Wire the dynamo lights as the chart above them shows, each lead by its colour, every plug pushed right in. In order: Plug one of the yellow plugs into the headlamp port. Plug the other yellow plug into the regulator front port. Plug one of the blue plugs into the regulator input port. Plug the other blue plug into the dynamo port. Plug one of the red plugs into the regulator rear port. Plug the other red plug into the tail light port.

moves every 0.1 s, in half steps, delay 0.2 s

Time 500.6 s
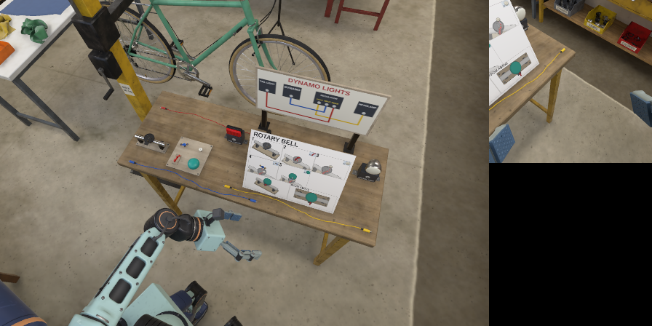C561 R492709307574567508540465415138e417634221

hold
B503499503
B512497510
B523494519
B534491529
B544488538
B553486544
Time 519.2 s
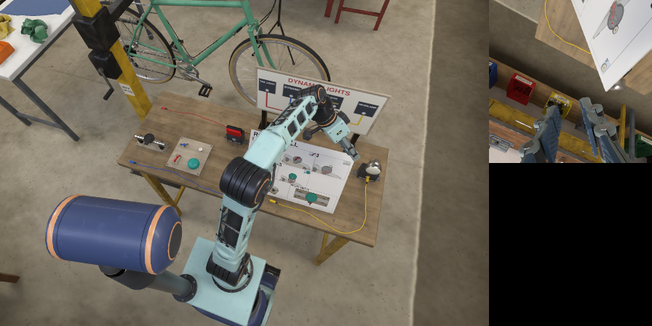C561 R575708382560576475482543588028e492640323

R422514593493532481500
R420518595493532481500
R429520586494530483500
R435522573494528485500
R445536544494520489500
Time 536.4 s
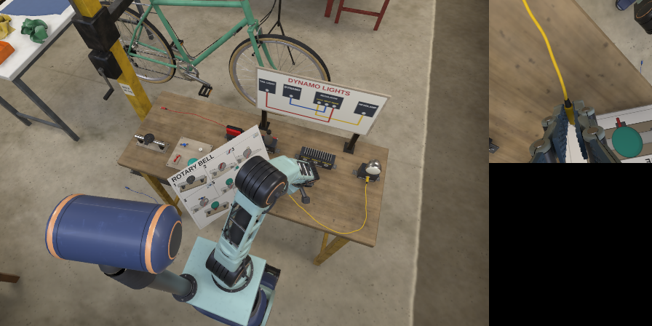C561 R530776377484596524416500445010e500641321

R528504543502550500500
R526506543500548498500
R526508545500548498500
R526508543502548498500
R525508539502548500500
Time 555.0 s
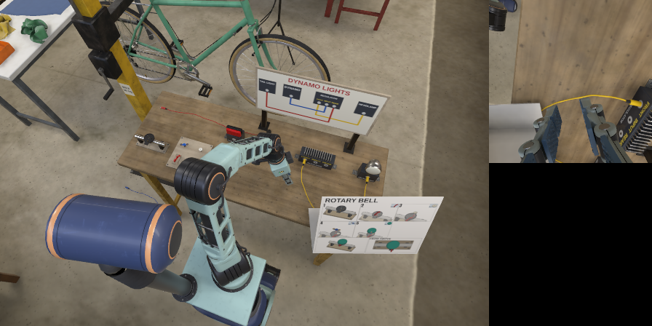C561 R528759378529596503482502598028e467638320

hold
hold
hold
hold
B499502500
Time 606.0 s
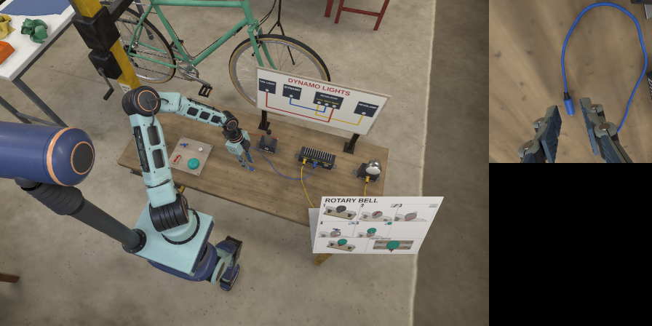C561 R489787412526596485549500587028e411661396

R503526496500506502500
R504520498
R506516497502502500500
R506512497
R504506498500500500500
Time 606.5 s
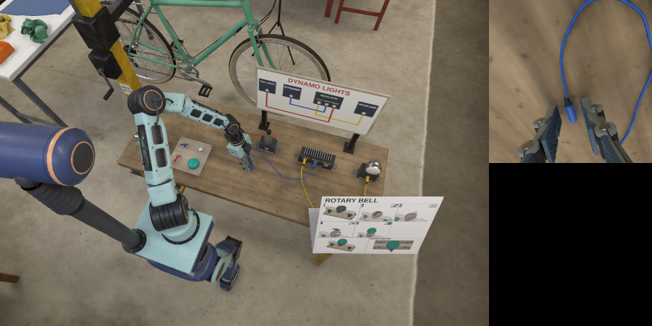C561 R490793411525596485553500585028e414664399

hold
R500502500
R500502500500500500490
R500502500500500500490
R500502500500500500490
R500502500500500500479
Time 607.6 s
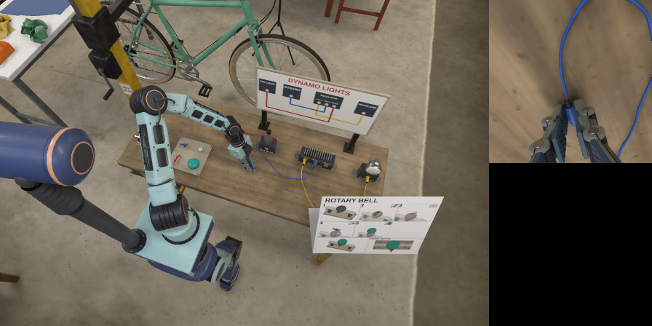C561 R490794410525596485553500585011e415664400

R500488500
R500476500
R500462498e482486486
R500458500e480484482
R500466500
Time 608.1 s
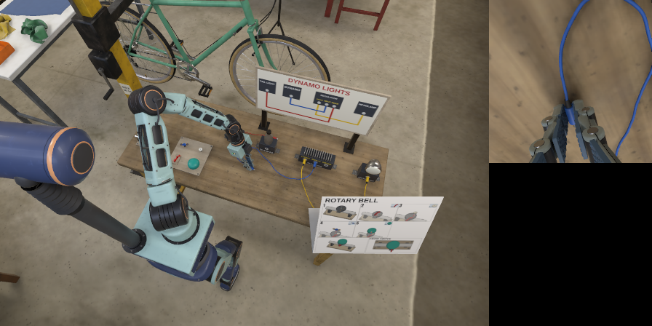C561 R490790410525596485553499585010e413662397

R500478500
R500488500
hold
hold
hold
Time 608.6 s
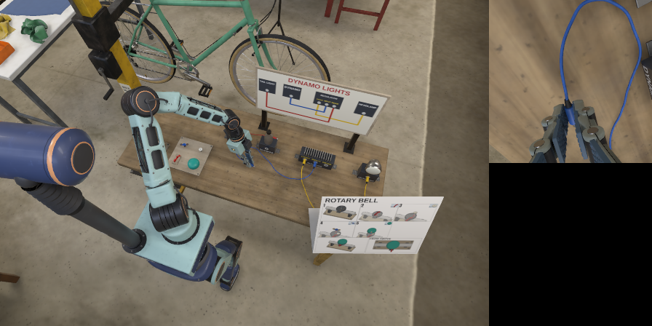C561 R490783410525596485553499585010e411659395

R506498499500486500500
R512496498500470500500
R514492496500460500500
R516492496500456500500
R516492498500452500500
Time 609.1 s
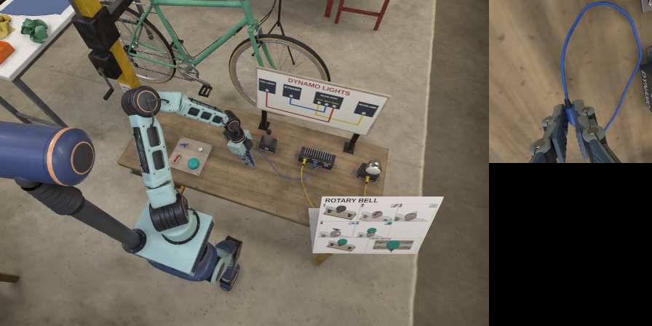C561 R492782410527596490536500593010e414655392

R516492498500454500500
R514492498500454500500
R514492500500454500500
R514492500500454500500
R512494500500454500500
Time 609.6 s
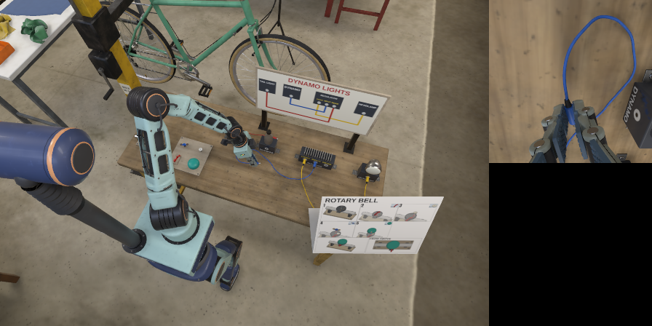C561 R497780409529596503492500600010e426646382

R510496501500454500500
R509496505500454500500
R509496507500454502500
R507498507500454502500
R505500509500454500500
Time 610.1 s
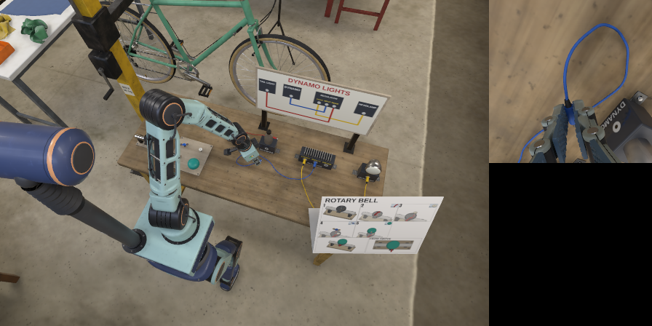C561 R499779410526596514450500587010e440640371

R503502510500454500500
R502502512500454502500
R502502514500454502500
R502504514500454500500
R504508514500454500500
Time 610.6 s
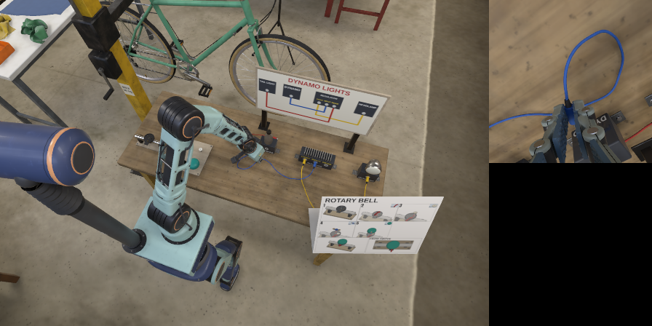C561 R501779413517596524418500558010e453640362

R513516521502468502500
R522524527502480502500
R521526525500490500500
R519522520
R511512511
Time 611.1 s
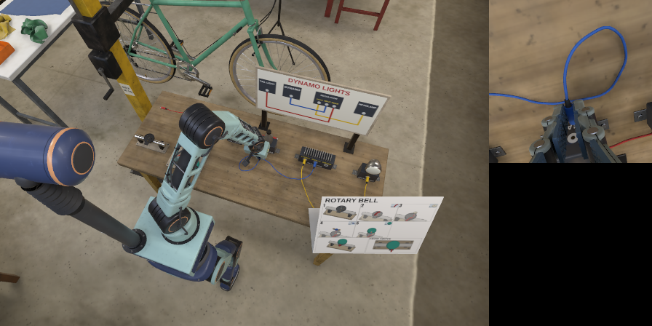C561 R505784419509596527406500534010e465645362

hold
hold
hold
R504498503
R509498509
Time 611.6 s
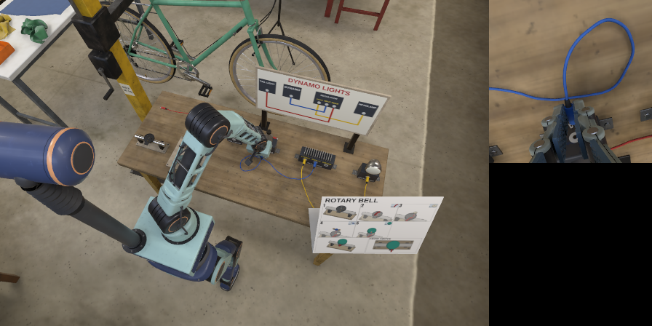C561 R506786420510596528406500534010e467646363

R510498513
R510498513
R507500511
R506504511
R504506512
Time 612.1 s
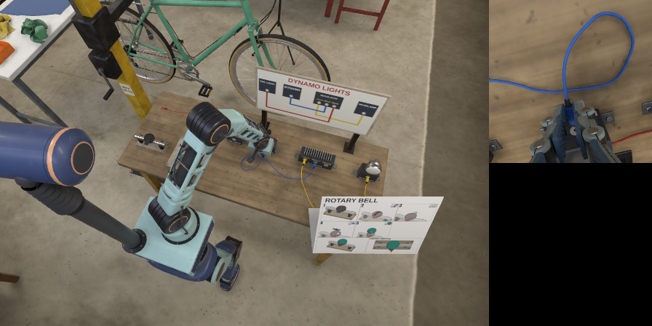C561 R508785423510596527406500534010e467647365

R504504514
R506500513
R506496517
R510494527
R513494535
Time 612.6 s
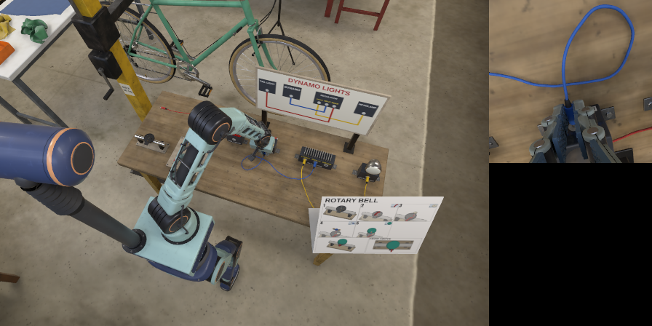C561 R509786426509596526406500534010e467649368

R512494533
hold
R506494515
R503496508
hold
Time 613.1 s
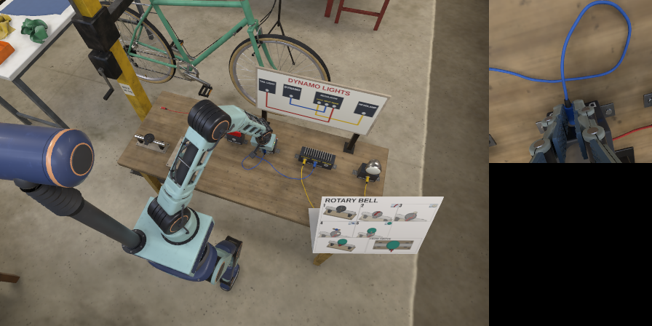C561 R510786427509596525406500534010e467650369

R503496508
hold
hold
R501496504502498498518
R500494498
R495474493502500500500
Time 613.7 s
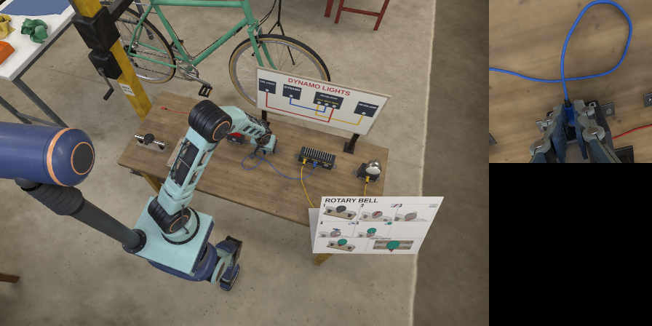C561 R510786427510596526406500534012e467649369

R486454488500500500500
R461444493500490500500
R429448499500478500500
R406450504500472500500
R388450508500468502500
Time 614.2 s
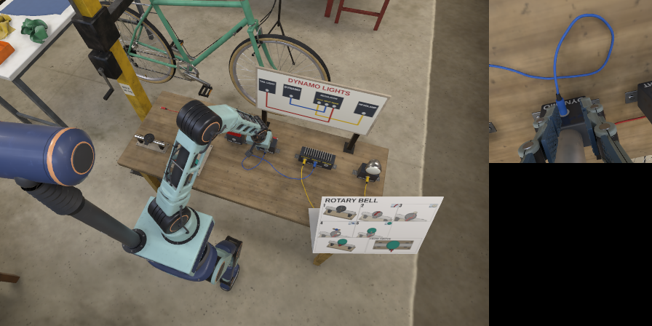C561 R501775426508596528403500526028e459641361

R384452511498464502500
R387456517498464500500
R384462527500464500500
R384472537500464502500
R387482549498462502500
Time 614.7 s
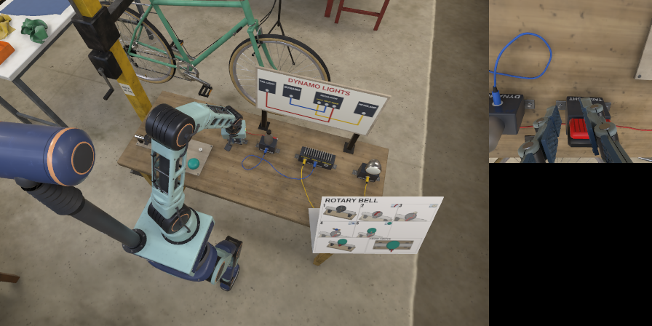C561 R470762430499596529400501494028e444634353

R393490560498464502500
R394496572500464502500
R399502578500464502500
R403506577500466502500
R404508581502466502500
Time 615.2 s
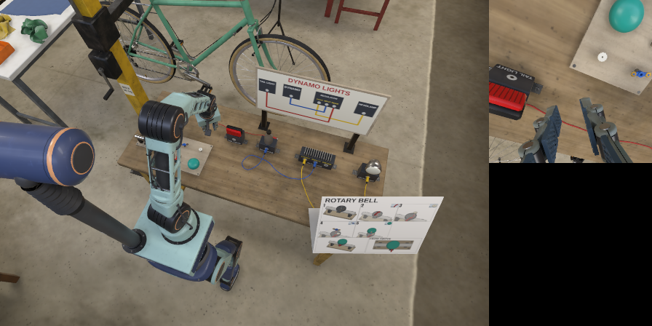C561 R441760447489596526408500461028e441636362

R405512579502466502500
R406514581502466502500e485540574
R408518582502466500500
R408522582502466500500
R410526584502466502500
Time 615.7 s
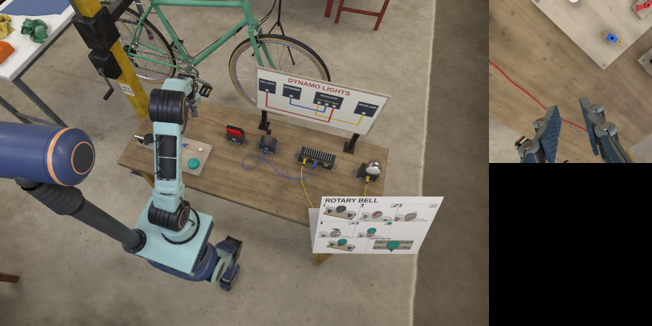C561 R415763469481596521426500433028e438647382

R414530584502468502500
R416534583502468502500
R416536583502466500500
R423538578502468500500
R432542567502472502500
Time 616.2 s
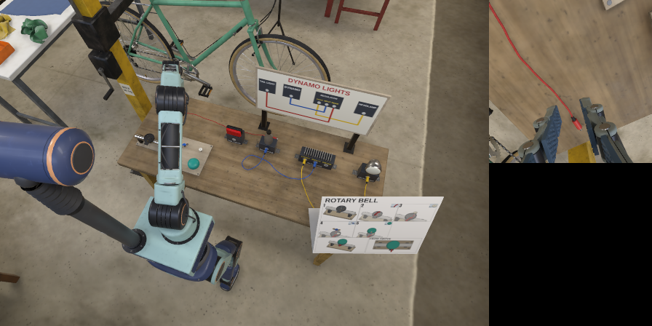C561 R391771492475596513451499413028e430670404

R450548547502482502500
R465554529
R480548515
R489538509
R495522505
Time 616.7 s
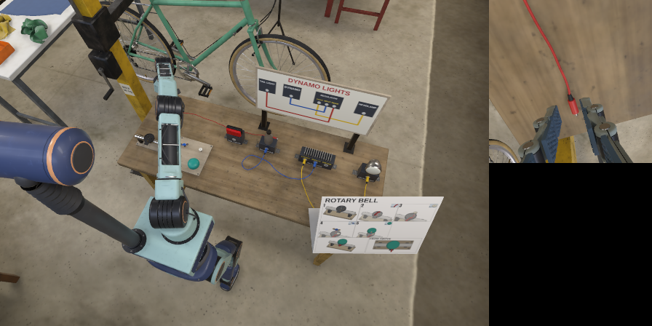C561 R378784503473596509464499407028e421693415

hold
hold
hold
R494510501502498500500
R486520502502496500500
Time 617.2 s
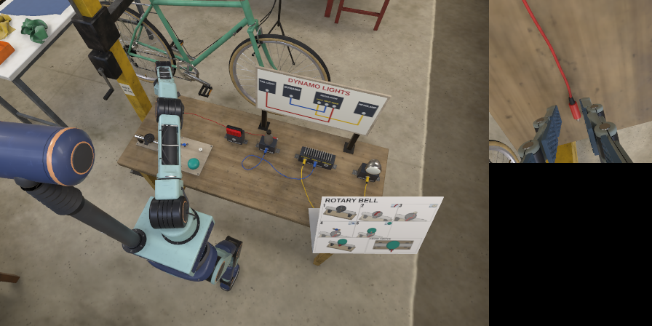C561 R378787503473596510463500407028e420694415

R482524502500496500500
R484522502500496500500
R488518502
R490512503
R496508502
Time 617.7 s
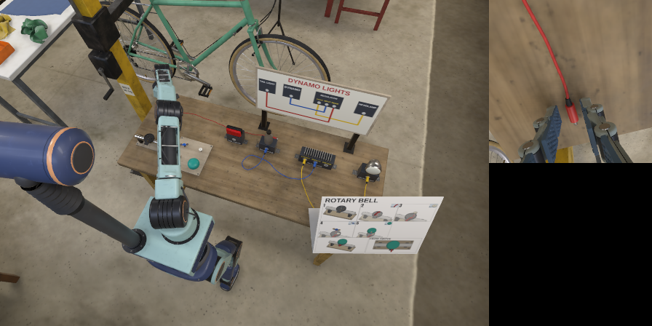C561 R374793504473596510466500406028e418700416

hold
hold
R500504500500500500471
hold
hold
hold
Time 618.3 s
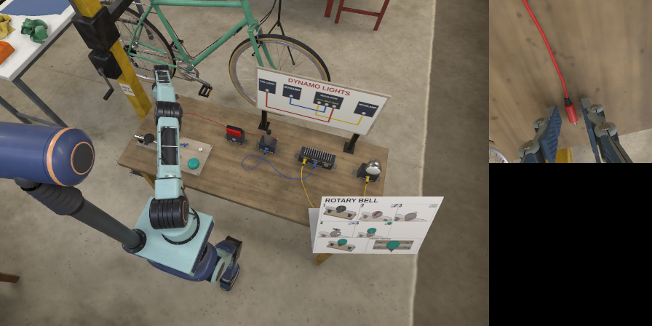C561 R373793504473596510467500406024e417701416

hold
hold
hold
hold
R500494502
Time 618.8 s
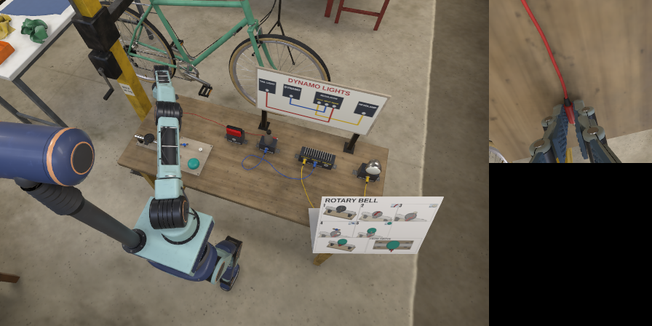C561 R373793504473596510466500406010e417701416

R500482502
R500468500
R500458498
R500460498
R500470500
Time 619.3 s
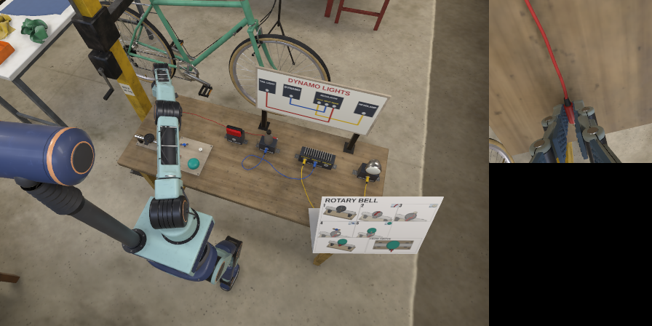C561 R374789504473596510466500406010e417697416

R498484500
hold
R500498500
hold
hold
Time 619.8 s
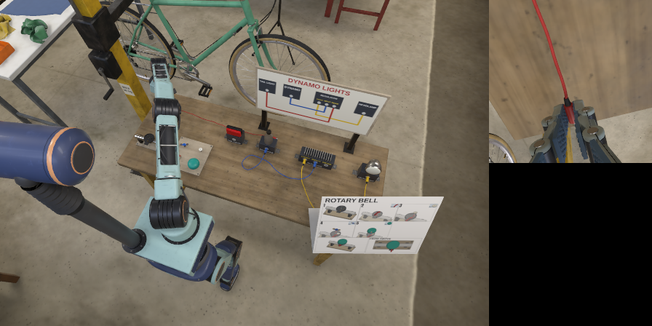C561 R373783504473596510466500406010e417695415

hold
R516488484500506500500
R534476465500514500500
R556460446500522500500
R568452433498528498500
R575446424496530499500
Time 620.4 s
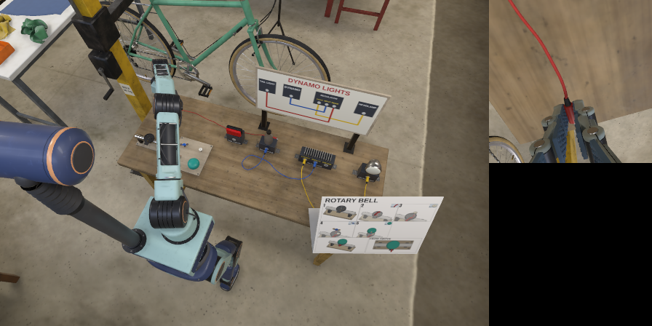C561 R380778497474596513457501410010e424680410

R576446420496530499500
R580444417496532499500
R578444419496530499500
R578444419496532499500
R580446419494532499500
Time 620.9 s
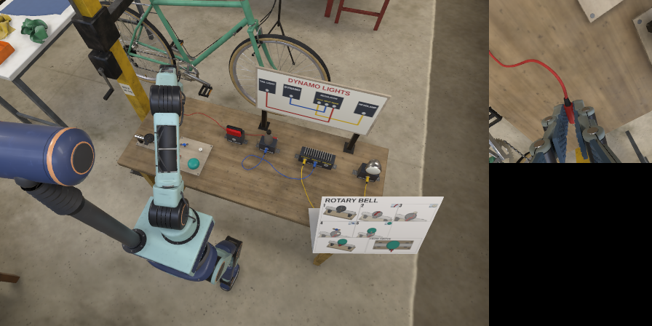C561 R401763476479596520433501426010e433651388

R580448419494532499500
R580452419496532499500
R585456421496532497500
R585460423494532499500
R580468431494532499500
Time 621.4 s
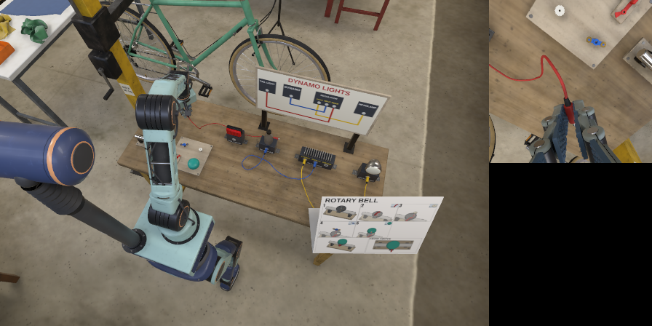C561 R424749454487596523413501450010e434635363

R576474436494534499500
R577480438492536501500
R579484437492538501500
R577488442494536499500
R579488441494536499500
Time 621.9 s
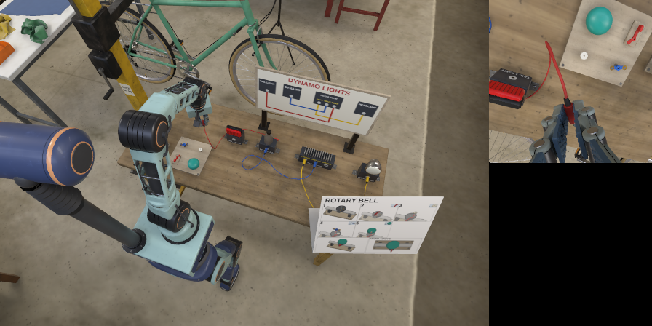C561 R445742436494597522402498481010e432630346

R581490441494536499500
R581494439492536501500
R579492439494534501500
R579492439494536499500
R576490436494536499500
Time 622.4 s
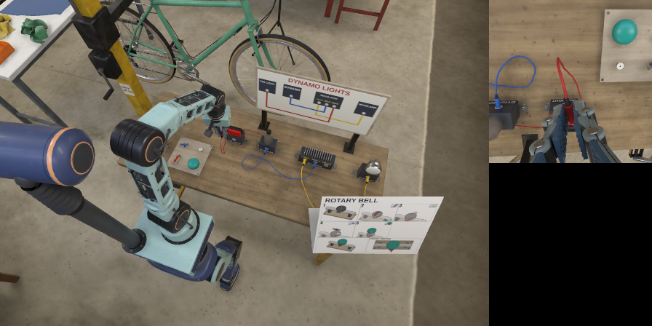C561 R467740420500598518401497515010e431629338

R574490436494536499500
R572490434494536499500
R570488433494536499500
R569486429496530501500
R569486427496522501500
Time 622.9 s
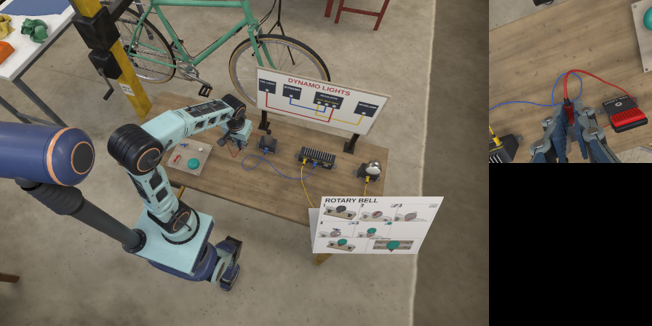C561 R487737402505599512412499547010e431628334

R565486427496520501500
R563486427498520500500
R561484426498520500500
R558484422498520500500
R557484422498518500500
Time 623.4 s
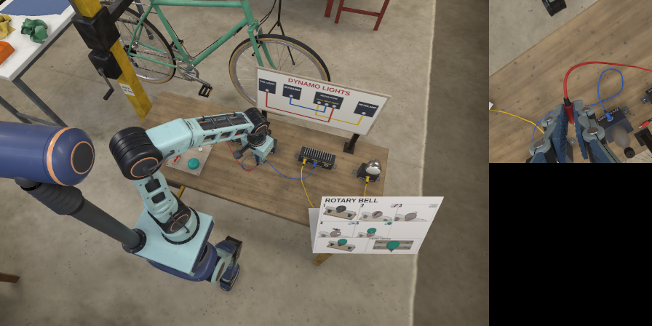C561 R505733381506599510423499564010e432628332

R558482420498518500500
R557482422498520500500
R555482422496520501500
R554482420496520501500
R557484422498518500500
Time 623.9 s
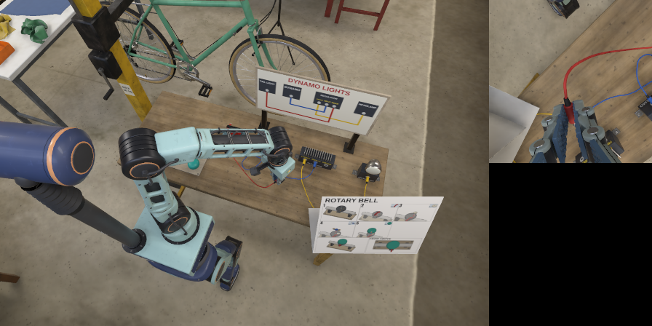C561 R521728359507600507436499577010e436629332

R561494440500514498500
R568508463
R561532516501488496500
R553552564505472493500
R548564589507464491500
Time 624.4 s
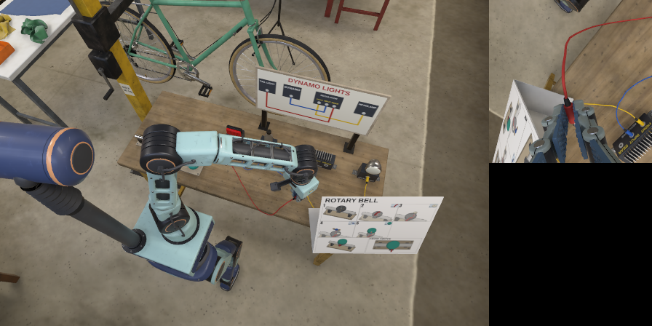C561 R537729348507599507441498581010e449632337

R547568597509462489500
R548574591509462491500
R551578582509464491500
R556586571509470493500
R561592563509474493500
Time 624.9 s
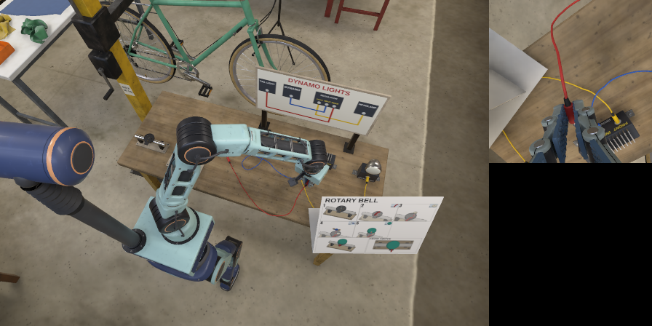C561 R551748371510598516418499557010e466640347

R563598552509476495500
R562598544509478495500
R554588541509480495500
R544576543507484495500
R534560544503492496500
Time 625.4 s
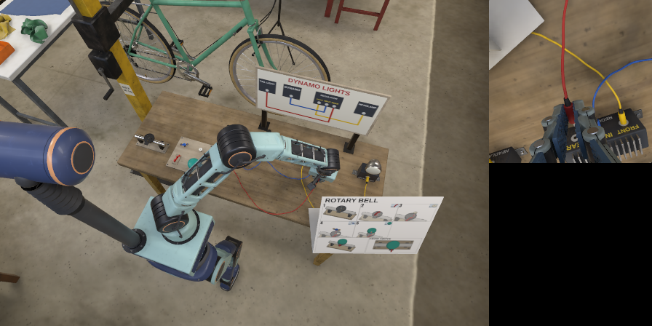C561 R567774384509596526407498537010e489658351

R524548545
R516536544
R513526535
R507514519
hold
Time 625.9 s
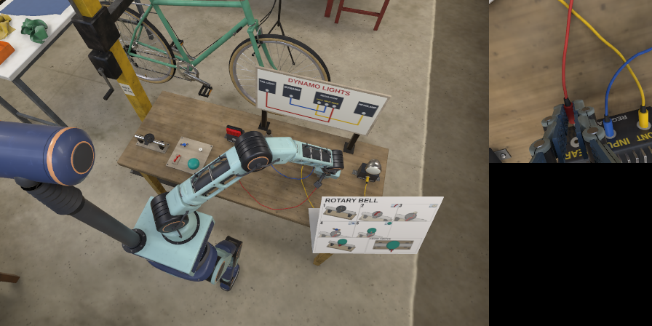C561 R574786395509596527406499534010e497670357

hold
hold
hold
hold
R505498507500498500500
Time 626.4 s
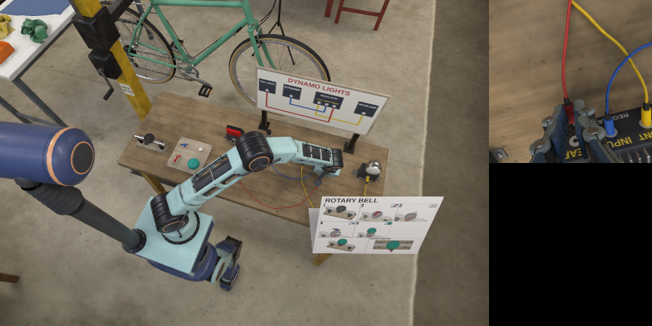C561 R574786396509596527406499534010e497670357

R512496515
R515496520
R512496519498500498500
R510498515
R508502513
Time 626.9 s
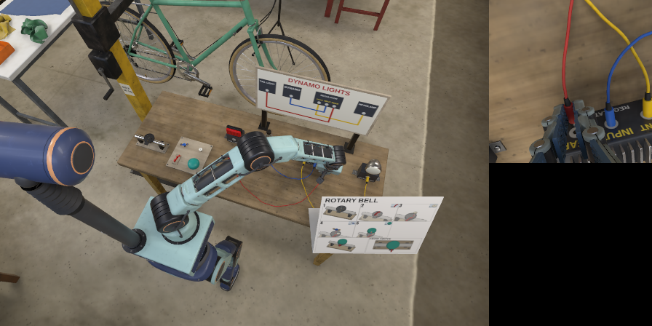C561 R577786399509596527406500533010e498673359

R505506511
R504504514
R504500514
R506496517
R510494527
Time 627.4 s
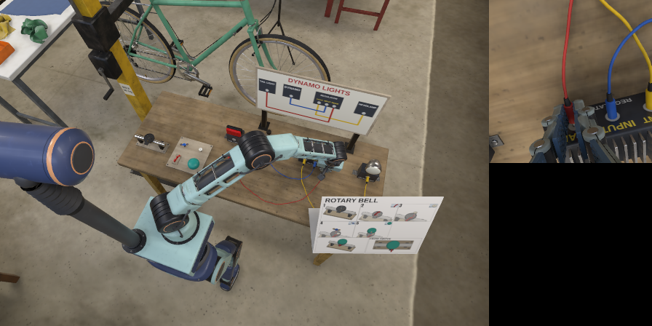C561 R578786402510596526406500533010e498676361

R513494537
R513494535
hold
R506494517
R503496510
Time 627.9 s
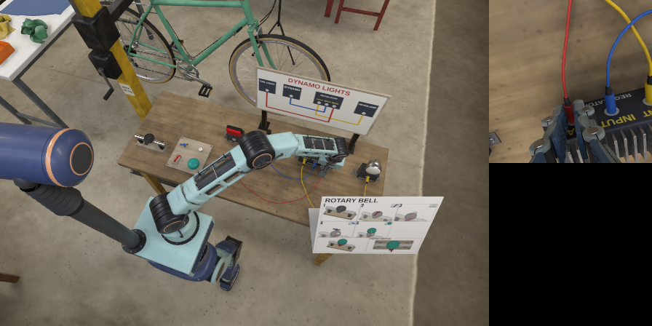C561 R579786404508597524406499533010e499678363

R503496510
R503496510
hold
hold
R501498506504500498518
R500496500
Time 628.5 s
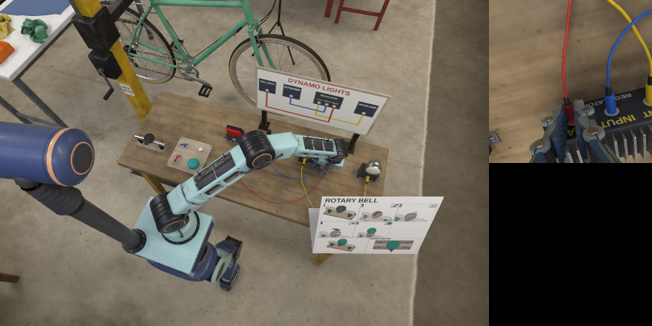C561 R579786404509596525406500533010e499677362

R497476492
R491456489500498500500
R466448488500494502500
R440454490500490502500
R412460489502486500500
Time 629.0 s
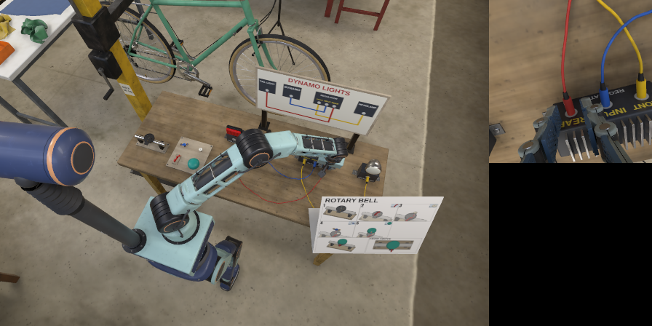C561 R575779402509596527405500532028e495670360

R390468494500482500500
R382474495500480502500
R381478497500480502500
R381482497500480502500
R379488503500480502500
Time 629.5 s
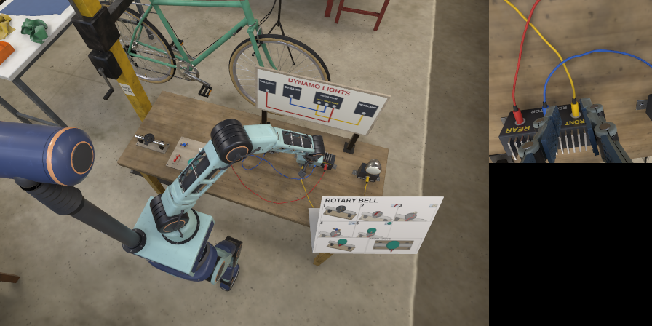C561 R547770401506595529401501516028e478649353

R380494509501480504500
R381498513501480504500
R377504516500480502500
R379508518500480502500
R384512521500480502500
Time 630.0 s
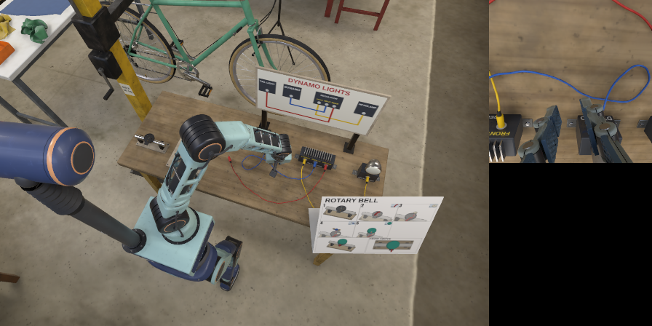C561 R513768403500595531400501498028e462638348

R384516523500478502500
R382520525500480502500
R386522527500482502500
R401526527500482502500
R415534525500482502500
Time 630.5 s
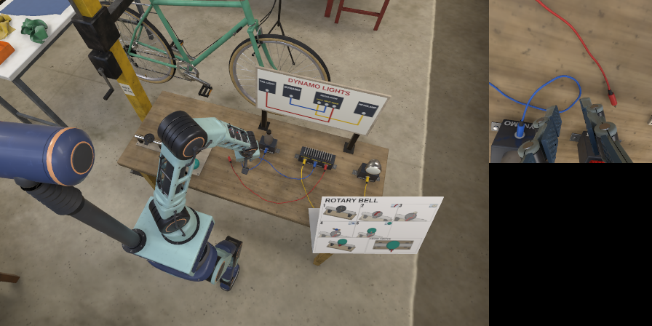C561 R482773410494595530402501479028e453635349

R441544524
R469548522
R486546518500498500500
R494538513
R497520506
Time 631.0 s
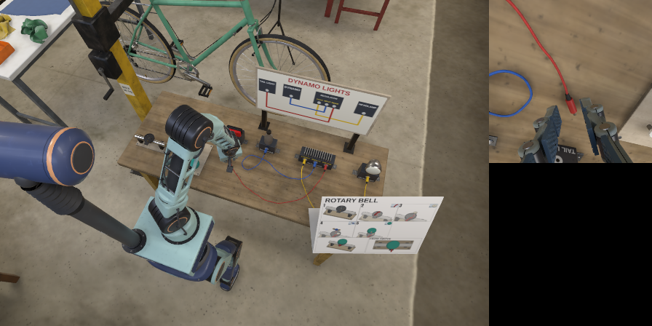C561 R467785416492595529404500471028e459640357

R500506502
R502500500
hold
R500502502
R501510506500498500500
R502518512502494502500
